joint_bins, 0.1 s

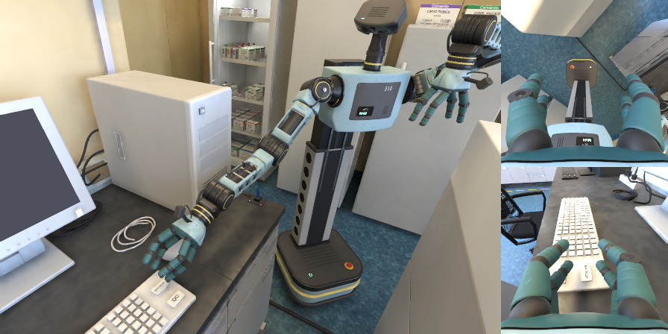R joints 21 41 33 50 6 -27 104, 487 -819 89, 55 -73 -41, -80 -60 0, 41, tips 19 -30 137, 19 28 137, -19 26 136, -19 -26 136. L joints 130 6 -97 76 -51 97 -20, 410 -40 382, 0 0 -100, 0 -100 0, 112, tips 19 66 131, 19 -66 131, -19 -66 131, -19 66 131. Torso joints 736. Camera 949 -759 612, -82 27 -50, 28 96 5

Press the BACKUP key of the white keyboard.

126 128 129 142 127 115 130 255 128 126 127 128 129 127 128 129 128 128 127 128 128 128 128 128 128 128 128 255 128 128 128 128 128 128 128 128 128 128 128 128 128
